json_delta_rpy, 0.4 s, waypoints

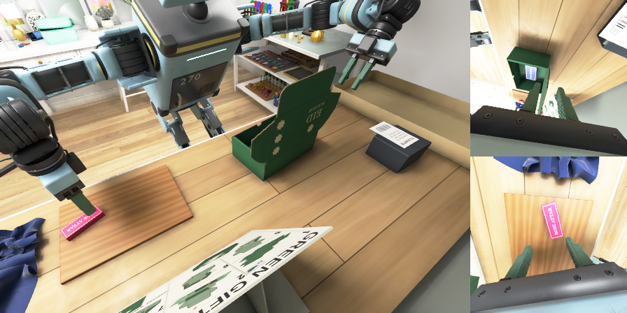R 443 -538 99, 0 1 -100, -99 -17 0, 66. L 630 193 216, -3 -55 -84, 100 -3 -1, 32. Base. Camera 888 -439 503, -57 44 -69, 63 77 -2

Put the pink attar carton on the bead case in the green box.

{"right": {"position": {"x": -7.6, "y": -26.4, "z": -28.0}, "rotation": {"roll": -0.3, "pitch": -0.3, "yaw": 2.3}}, "left": {"position": {"x": -0.2, "y": 0.1, "z": 0.1}}, "base": {"forward": 0.2, "left": 0.1, "turn_left": 0.0}}
